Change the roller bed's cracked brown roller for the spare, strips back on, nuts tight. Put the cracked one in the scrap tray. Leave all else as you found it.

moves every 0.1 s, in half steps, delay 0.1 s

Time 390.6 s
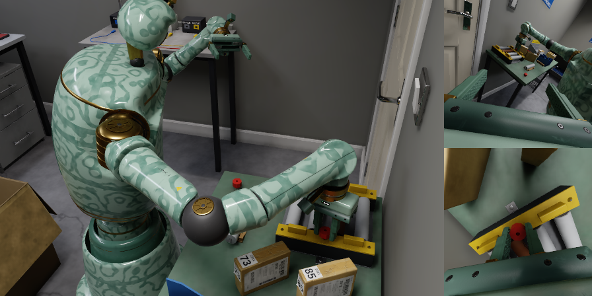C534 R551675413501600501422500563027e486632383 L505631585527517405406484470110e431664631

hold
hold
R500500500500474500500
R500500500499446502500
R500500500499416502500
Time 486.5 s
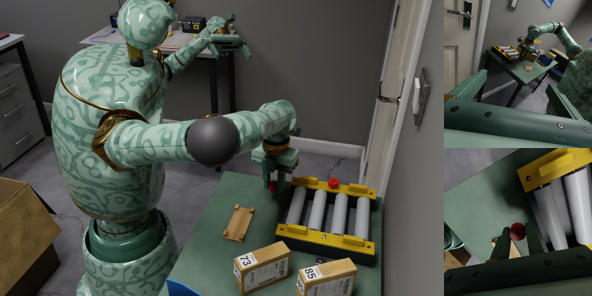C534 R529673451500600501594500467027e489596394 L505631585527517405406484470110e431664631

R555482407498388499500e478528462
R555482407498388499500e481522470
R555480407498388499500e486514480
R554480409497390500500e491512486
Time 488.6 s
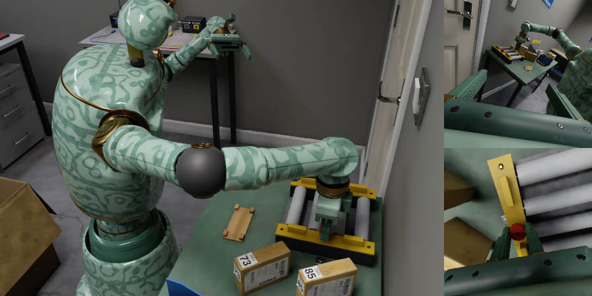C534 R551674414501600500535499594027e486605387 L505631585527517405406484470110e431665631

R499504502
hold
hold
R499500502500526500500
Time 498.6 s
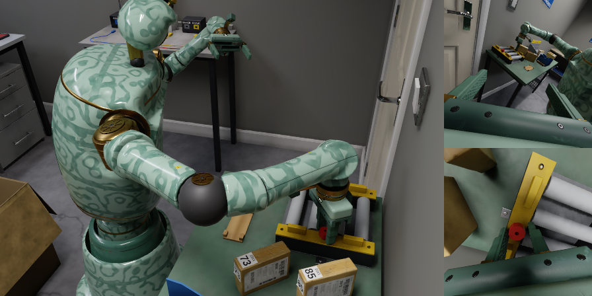C534 R551676414501600501477500597037e485618383 L505631585527517405406484470110e431665631

R500500500500472500500
R500500500500446500500
R497498500500416500500
R498498499500392500500
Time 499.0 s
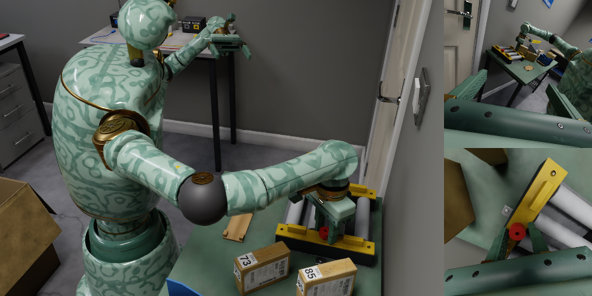C534 R551676414501600501443500582037e485618383 L505631585527517405406484470110e431665631

R498500499499382502500
R500498500499380502500
R500498500500380500500
R498498499500380500500e500484503
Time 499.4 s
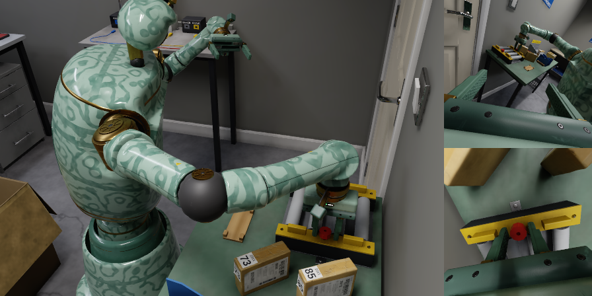C534 R552676414501600501401500511037e486616384 L505631585527517405406484470110e431665631

R497500500500382500500
R499498502498382499500
R500500500500380500500
R500498500500378500500
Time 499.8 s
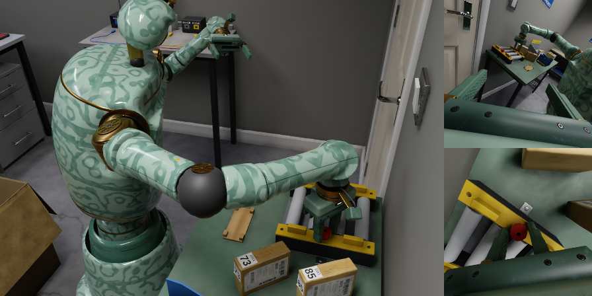C534 R551676414500600501427501431037e485614384 L505631585527517405406484470110e431664631

R498498499500380500500
R497498500498380499500
R498500499497382500500
R500500500499380502500
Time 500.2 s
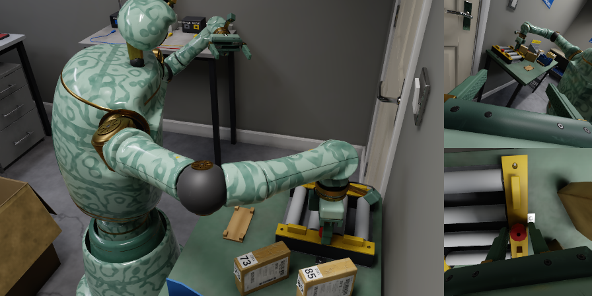C534 R551676414501600500505500400037e485612384 L505631585527517405406484470110e431664631

R500498500500380500500
R498498499500380500500e499488502
R498498499500380500500
R500498500499380502500
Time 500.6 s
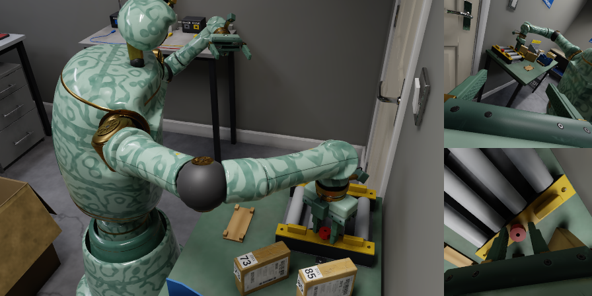C534 R551676414501600500580500440037e485610385 L505631585527517405406484470110e431665631

R500500500499380502500
R498500499500380500500
R498498499500380500500
R498498499499380502500
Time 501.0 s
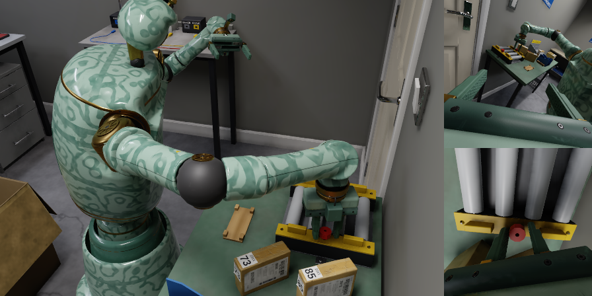C534 R551676413501600501598499522037e485609385 L505631585527517405406484470110e431665631

R499498502499380502500
R499500502500384500500
R500500500500402500500
R498498499499426502463e503490505
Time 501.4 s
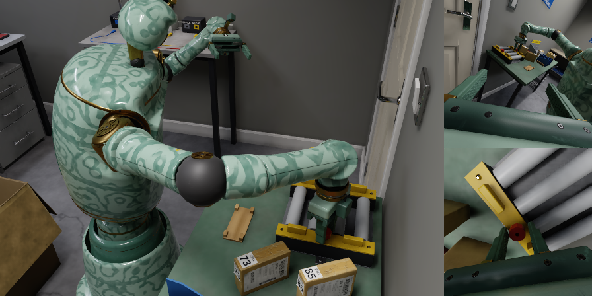C534 R551676413501600501552499586037e485609385 L505631585527517405406484470110e431665631

R500498500499458502500
R500498500500484500500
hold
hold
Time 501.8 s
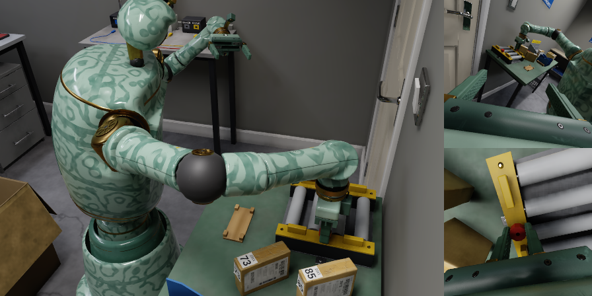C534 R551676413501600501535499594026e486608386 L505631585527517405406484470110e431664631

hold
R500498500500528500500
R500498500500558500500
R500498500501586498500
R500498500501608498500
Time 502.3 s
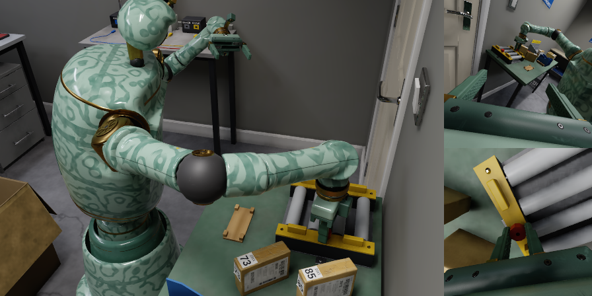C534 R551676413501600500566499575026e486608386 L505631585527517405406484470110e431664631

R500498500501618498500
R502498501501620498500
R502498501501618498500
R502498501500620497500e502498501
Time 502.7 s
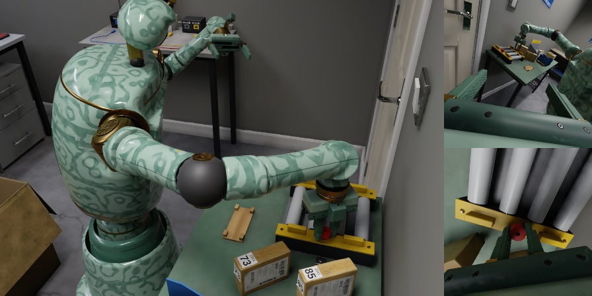C534 R551676413500600500600500500026e486610385 L505631585527517405406484470110e431664631

R502498501500622497500
R502498501500622497500
R502498501500620497500
R502498501500618497500
